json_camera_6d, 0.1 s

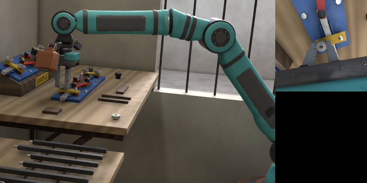R -271 -25 1649, -7 97 25, 96 13 -26, 26. Camera 447, 7 -97 -24
{"arm": {"position": [-0.271, -0.025, 1.649], "rotation": [0.280, -0.218, 0.935, 0.958, 0.131, -0.257], "gripper": 0.026}}

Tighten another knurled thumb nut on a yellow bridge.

{"arm": {"position": [-0.271, -0.026, 1.649], "rotation": [0.810, -0.085, 0.580, 0.582, 0.241, -0.777], "gripper": 0.000}}
